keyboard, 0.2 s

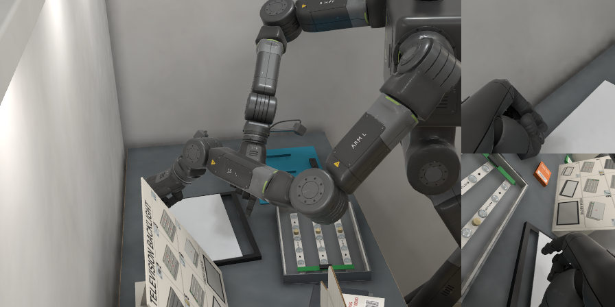R 0 952 1594, -21 98 3, -10 1 -100, 72, tips 15 -12 123, 15 106 123, 6 43 74, -10 41 66, -22 39 60. L -213 952 1558, -7 98 16, 99 8 -10, 0, tips 21 -44 80, 17 -48 125, 6 -43 74, -10 -40 66, -22 -39 60. Base. Camera 1827, -2 46 89, 100 5 0

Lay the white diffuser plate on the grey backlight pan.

R> a13 f2 w1 q6 j1 x1 L> a14 f3 s2 i1
